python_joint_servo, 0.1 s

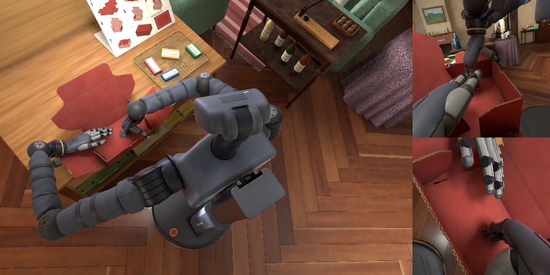R joints 66 -6 -85 89 58 -91 57, 367 154 823, -37 -25 -90, 73 52 -45, 96, tips 15 -9 123, 21 106 124, 4 106 125, -13 107 121, -28 104 102. L joints 21 69 -35 85 133 -83 -69, 374 333 823, -39 -41 -83, -33 90 -29, 30, tips 56 -104 75, 27 -143 97, 5 -153 102, -18 -145 97, -40 -122 85. Torso joints 644. Base. Camera -81 271 1917, 24 -32 -91, -52 -84 16
right.servo_j([1.160, -0.101, -1.485, 1.560, 1.007, -1.583, 0.994])
right.gripper.move(0.096)
right.move_thumb(0.015, -0.009, 0.123)
right.move_index(0.021, 0.106, 0.124)
right.move_middle(0.004, 0.106, 0.125)
right.move_ring(-0.013, 0.107, 0.121)
right.move_little(-0.028, 0.104, 0.102)
left.servo_j([0.359, 1.203, -0.616, 1.481, 2.314, -1.451, -1.199])
left.gripper.move(0.030)
left.move_thumb(0.056, -0.104, 0.075)
left.move_index(0.027, -0.143, 0.097)
left.move_middle(0.005, -0.153, 0.102)
left.move_ring(-0.018, -0.145, 0.097)
left.move_little(-0.040, -0.122, 0.085)
torso.move(0.644)
base.move(0.000, 0.000, 0.000)

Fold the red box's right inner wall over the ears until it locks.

right.servo_j([1.149, -0.106, -1.491, 1.527, 1.025, -1.586, 0.976])
right.move_thumb(0.015, -0.007, 0.123)
right.move_middle(0.002, 0.118, 0.124)
right.move_ring(-0.013, 0.108, 0.121)
right.move_little(-0.028, 0.105, 0.102)
left.servo_j([0.260, 1.248, -0.578, 1.551, 2.313, -1.324, -1.333])
left.move_ring(-0.017, -0.144, 0.098)
left.move_little(-0.040, -0.122, 0.086)
torso.move(0.643)
